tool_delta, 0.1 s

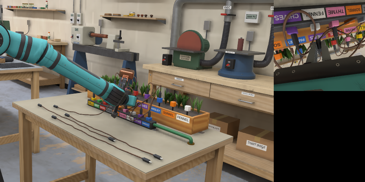R 6 407 1528, 40 38 83, -90 0 44, 13. Camera 505, 1 22 98, 100 -6 0

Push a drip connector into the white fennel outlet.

R500500500500500500487
